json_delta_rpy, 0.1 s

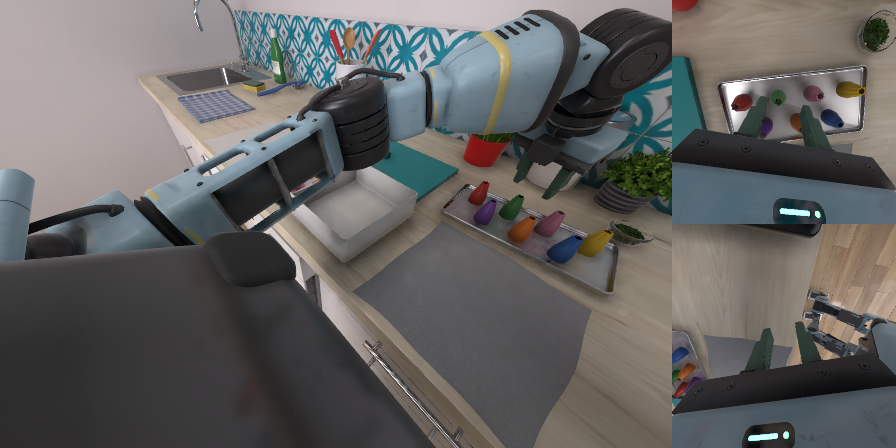R 370 -211 1058, 0 -1 -100, -93 -37 0, 32. L 699 82 995, 28 -7 -96, -26 -97 -1, 46. Base. Head 49 46. Camera 188 61 1243, 45 53 -72, 76 -65 0

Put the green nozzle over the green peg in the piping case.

{"left": {"position": {"x": 1.3, "y": 1.5, "z": -5.4}}}
